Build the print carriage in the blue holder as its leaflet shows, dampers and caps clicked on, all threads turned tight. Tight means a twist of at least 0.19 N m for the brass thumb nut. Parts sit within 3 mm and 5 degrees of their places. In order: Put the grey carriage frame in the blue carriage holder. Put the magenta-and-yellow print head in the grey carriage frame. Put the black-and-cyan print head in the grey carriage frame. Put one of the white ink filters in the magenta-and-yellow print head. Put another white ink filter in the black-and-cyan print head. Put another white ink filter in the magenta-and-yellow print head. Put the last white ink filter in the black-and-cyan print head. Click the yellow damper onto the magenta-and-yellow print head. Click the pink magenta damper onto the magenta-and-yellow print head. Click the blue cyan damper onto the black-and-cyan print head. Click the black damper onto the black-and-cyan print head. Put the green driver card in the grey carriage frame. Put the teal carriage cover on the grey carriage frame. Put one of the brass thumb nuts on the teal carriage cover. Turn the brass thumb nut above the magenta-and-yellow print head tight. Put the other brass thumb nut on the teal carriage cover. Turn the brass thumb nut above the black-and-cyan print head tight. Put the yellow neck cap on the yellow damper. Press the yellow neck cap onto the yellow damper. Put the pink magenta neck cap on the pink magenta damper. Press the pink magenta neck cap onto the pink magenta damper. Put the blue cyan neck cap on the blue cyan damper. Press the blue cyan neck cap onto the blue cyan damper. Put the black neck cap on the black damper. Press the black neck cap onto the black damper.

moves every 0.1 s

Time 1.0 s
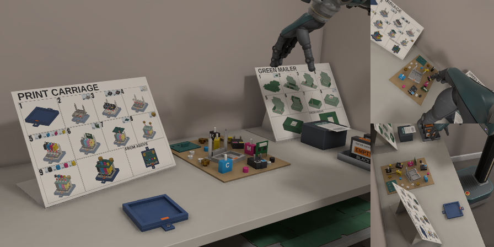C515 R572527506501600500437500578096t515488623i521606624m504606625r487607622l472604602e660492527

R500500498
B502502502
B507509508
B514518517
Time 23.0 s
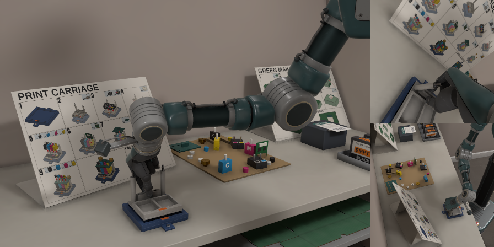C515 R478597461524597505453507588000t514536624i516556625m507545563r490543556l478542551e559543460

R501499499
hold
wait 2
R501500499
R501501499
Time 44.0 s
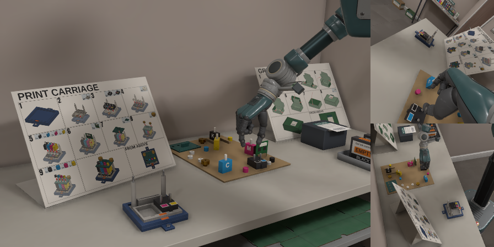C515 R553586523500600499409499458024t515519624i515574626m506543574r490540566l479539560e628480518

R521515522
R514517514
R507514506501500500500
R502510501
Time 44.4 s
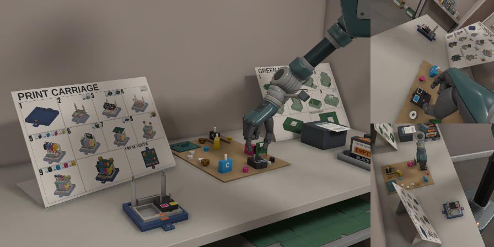C515 R558593529499600500409499458024t515519624i515574626m506543574r490540566l479539560e629484517

R500505499
hold
hold
R501502498500501500500
R501506497
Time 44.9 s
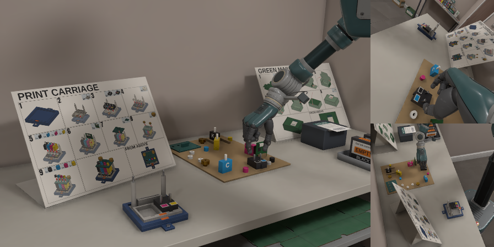C515 R558594529499600500409499459024t515519624i515574626m506543574r490540566l479539560e629486516

R501508497
R500507498
R500505499
hold
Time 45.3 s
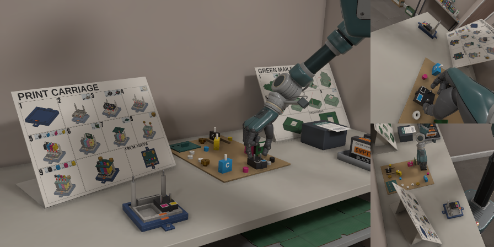C515 R559597529499600500409499459024t515519624i515574626m506543574r490540566l479539560e629489516

R500500499
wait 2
Rt500503500i500496500
Rt500505500i500494500
Rt500505500i500493500
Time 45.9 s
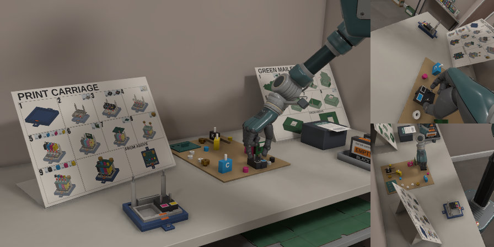C515 R558598529499600500409499459021t515522624i515571626m506543574r490540566l479539560e629490515

Rt500505500i500493500
Rt500504500i500493500
Rt500505500i500495500
Rt500506499i501493498r500500499
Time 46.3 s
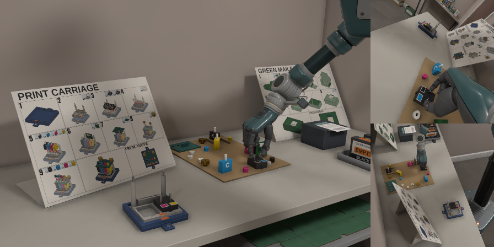C515 R558598529499600500409499459015t515525625i515566626m506543574r490540566l479539560e629490515

Rt501512497i502487496m500500497r500500497l501500497
Rt501518495i503482494
R500494498m500500497r500500497
R499486497t502519495i503481494m500500497r500500497l501500497
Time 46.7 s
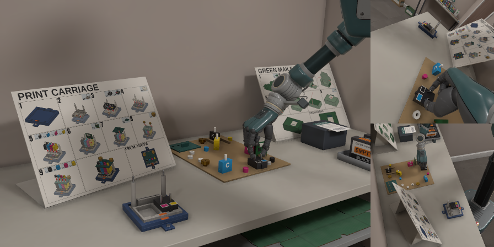C515 R559597529499600500409499459013t515526624i515564626m506544571r490540563l479539557e629489516

R493477491t501513497i502486496m500500497r500500497
R485473482t501509498i501491498m500500497r500500497
R475473471t501511497i501489497m500500497r500500497l500500498
R468475464499499500500t501513497i502487496m500500497l500500498
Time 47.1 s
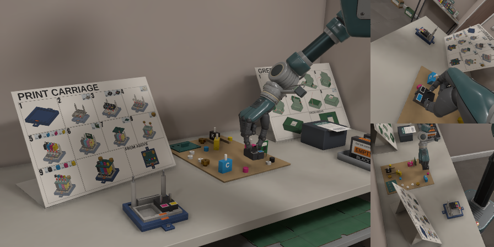C515 R553587522500600500409500459013t515526625i515565626m506544568r491540560l479539554e628481518

R464478461t501515496i502485495m500500497r500501498
R463482459500499500500t502516496i503484495m500500497l500501499
R462484458500499500500t502518495i503482494r499501499l500501499
R462485458t502519495m500501498r499501499e485520501
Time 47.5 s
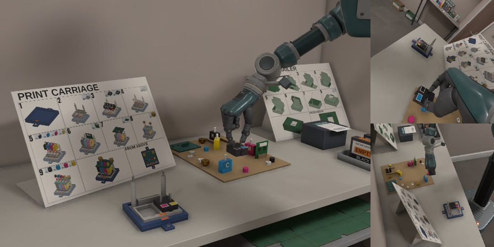C515 R536579506500600499410499457013t515526624i515564626m506544564r490540558l479540552e625485519

R462486459500499500500l500501499
R463486458r500501499
R463486458
R463486458500499501500t501513496i502487496r500501499l500501499
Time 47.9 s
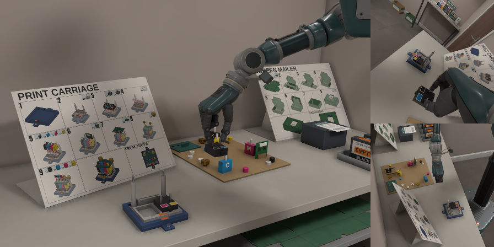C515 R520573489500600499410500456013t515526624i515564626m506545563r490541557l478541551e616497518

R463486458t501512497i502489497r500501499
R463487458500499500500t501514496i502487496r500502499
R463488458t501516496i502485495
R463490458500499500500t502517496i503483495
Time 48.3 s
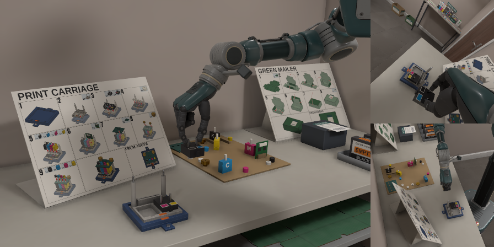C515 R503568472499600499411499454013t515526624i515564626m506545563r490543556l478542551e601512514

R463496458t501515496i502485495
R463503459500499501500t501510498i502490498
R466516461t501509498i501491498
R470527466500499500500t501511497i502489497
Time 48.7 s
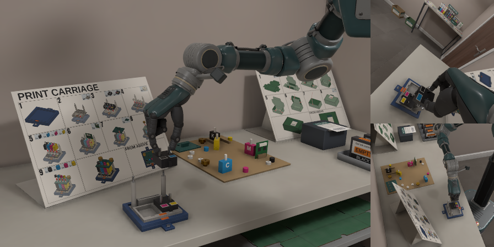C515 R487569456499600499412499453014t515526624i515565626m506545563r490543556l478542551e582523504

R479537475t501513497i502487496
R487540484500499501500t501514496i502485495
R495537492t501516496i502484495
R498530497t502518495i503482494
